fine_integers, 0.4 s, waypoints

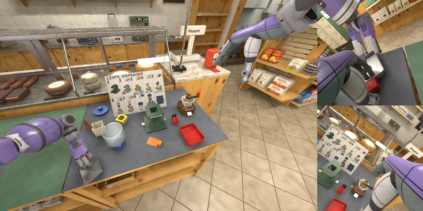R 457 -221 464, 8 4 -100, 94 32 9, 96, tips 15 -12 123, 21 106 124, 4 106 125, -13 107 122. L 361 378 17, -7 -6 -100, 73 67 -9, 41, tips 15 -19 124, 24 -75 125, 6 -75 126, -10 -40 66. Base. Head 0 41. Camera 134 0 596, 75 0 -66, 0 -100 0
45685,-22113,46351,17964,25160,1213,9600,1496,-1214,12303,2109,10569,12422,397,10634,12531,-1252,10672,12162,36109,37839,1719,-12496,-28390,1248,4140,1539,-1858,12419,2434,-7525,12534,606,-7471,12555,-974,-4036,6560,0,0,0,-17,7206

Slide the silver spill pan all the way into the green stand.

45698,-22099,46346,17966,25162,1209,9600,1492,-1200,12307,2113,10562,12425,393,10631,12533,-1256,10666,12164,36088,37845,1681,-12497,-28380,1252,3218,1537,-2257,12419,2334,-7025,12534,606,-6871,12555,-977,-4047,6552,4,5,0,-22,7199
